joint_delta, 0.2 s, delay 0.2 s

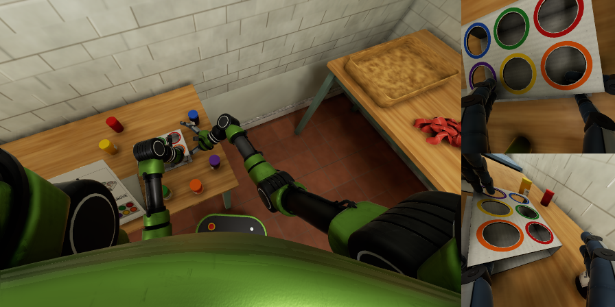R joints -30 21 61 55 -86 -17, 495 240 52, 18 92 -34, 87 1 48, 126, tips 0 -76 145, 12 74 147, -12 74 147. L joints 13 -18 125 24 -94 88, 386 282 45, 18 32 -93, 21 -94 -28, 126, tips 0 69 147, 12 -74 147, -12 -74 147. Torso joints 619. Base. Camera 90 3 822, 41 2 -91, 6 -100 0

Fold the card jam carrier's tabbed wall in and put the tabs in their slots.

R474467566432533587499t500493496i500500500m500500500 L498494510500493497501t500507498i500500500m500500500 T499 B500500500
